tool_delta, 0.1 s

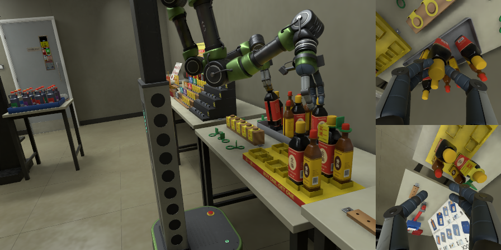R 359 197 766, 16 98 -12, 64 -1 77, 42, tips 0 -30 145, 12 29 147, -12 29 146. L 411 242 1397, 17 98 -9, 43 1 91, 20, tips 0 18 144, 12 -17 146, -12 -20 147. Base. Camera 536, -3 29 96, 99 10 0

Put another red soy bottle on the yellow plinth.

R500500500500500500501t500500500i500500500m500500500 L536461495507483454485t500468482i500529486m500531486 B500500500
